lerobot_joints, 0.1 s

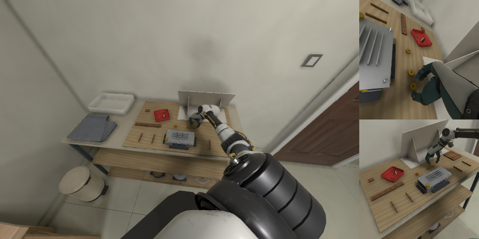R joints 18 42 61 62 -55 -39, 471 -544 57, 0 0 -100, 98 20 0, 38, tips 15 20 124, 24 73 125, 7 74 125, -10 40 66, -21 39 60. Torso joints 456. Base. Head -39 45. Camera 55 -58 760, 54 -44 -71, -63 -78 0
{"j1.pos": 17.8, "j2.pos": 42.4, "j3.pos": 60.7, "j4.pos": 62.4, "j5.pos": -54.5, "j6.pos": -39.0, "grip.pos": 40, "thumb_x.pos": 14.8, "thumb_y.pos": 20.3, "thumb_z.pos": 124.1, "index_x.pos": 23.7, "index_y.pos": 73.1, "index_z.pos": 125.5, "middle_x.pos": 6.8, "middle_y.pos": 73.8, "middle_z.pos": 125.3, "ring_x.pos": -9.8, "ring_y.pos": 39.8, "ring_z.pos": 65.9, "little_x.pos": -21.5, "little_y.pos": 39.3, "little_z.pos": 59.7, "t1.pos": 455.8, "forward.pos": 0.0, "left.pos": 0.0, "turn_left.pos": 0.0, "pan.pos": -39.0, "tilt.pos": 45.4}

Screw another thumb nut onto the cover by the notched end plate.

{"j1.pos": 18.2, "j2.pos": 42.1, "j3.pos": 59.7, "j4.pos": 62.4, "j5.pos": -54.2, "j6.pos": -39.8, "grip.pos": 40, "thumb_x.pos": 14.7, "thumb_y.pos": 20.4, "thumb_z.pos": 124.1, "index_x.pos": 23.4, "index_y.pos": 73.4, "index_z.pos": 125.6, "middle_x.pos": 6.8, "middle_y.pos": 74.0, "middle_z.pos": 125.4, "ring_x.pos": -9.8, "ring_y.pos": 39.8, "ring_z.pos": 65.9, "little_x.pos": -21.3, "little_y.pos": 39.4, "little_z.pos": 59.7, "t1.pos": 455.8, "forward.pos": -0.1, "left.pos": -0.2, "turn_left.pos": 0.0, "pan.pos": -39.0, "tilt.pos": 45.4}
